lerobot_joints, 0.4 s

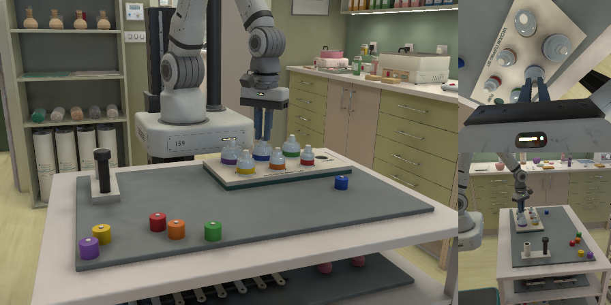R joints -17 15 131 0 35 66, 421 108 98, -1 -1 -100, -76 -65 1, 12. Torso joints 520. Base. Camera 1320 -330 351, -89 35 -29, 36 93 1
{"j1.pos": -16.8, "j2.pos": 15.1, "j3.pos": 130.9, "j4.pos": -0.4, "j5.pos": 34.7, "j6.pos": 66.3, "grip.pos": 11, "t1.pos": 519.9, "forward.pos": 0.0, "left.pos": 0.0, "turn_left.pos": 0.0}

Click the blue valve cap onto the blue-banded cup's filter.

{"j1.pos": -16.8, "j2.pos": 15.1, "j3.pos": 130.9, "j4.pos": -0.4, "j5.pos": 34.7, "j6.pos": 66.3, "grip.pos": 24, "t1.pos": 519.8, "forward.pos": 0.0, "left.pos": 0.0, "turn_left.pos": 0.0}
